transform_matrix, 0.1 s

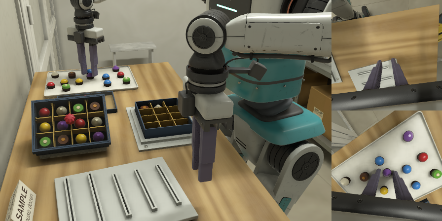R 458 -429 30, 0 0 -100, -66 75 0, 37. L 385 339 87, 0 0 -100, 16 99 0, 28. Base. Camera 647 807 475, -33 -83 -45, -93 37 0
right matrix: -0.748 -0.664 -0.002 0.458 -0.664 0.748 -0.002 -0.429 0.003 -0.001 -1.000 0.030; gripper: 0.037
left matrix: -0.988 0.155 0.002 0.385 0.155 0.988 0.003 0.339 -0.002 0.003 -1.000 0.087; gripper: 0.028
base: 0.000 0.000 0.000

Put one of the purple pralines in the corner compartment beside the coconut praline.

right matrix: -0.748 -0.664 -0.001 0.458 -0.664 0.748 -0.002 -0.429 0.002 -0.001 -1.000 0.026
left matrix: -0.988 0.155 0.004 0.385 0.155 0.988 0.002 0.339 -0.003 0.003 -1.000 0.087
